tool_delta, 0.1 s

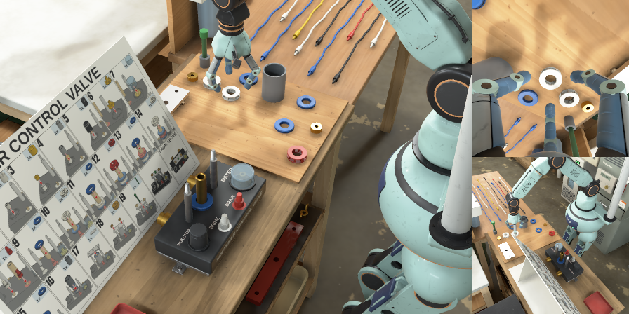R -2 1006 1278, 1 100 -1, -93 1 37, 69, tips 0 -42 145, 37 22 145, -37 21 145. Base. Camera 1067, 1 71 71, 100 -1 0

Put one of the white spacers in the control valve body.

R498504508499500500499t500500501i500500500m500500500
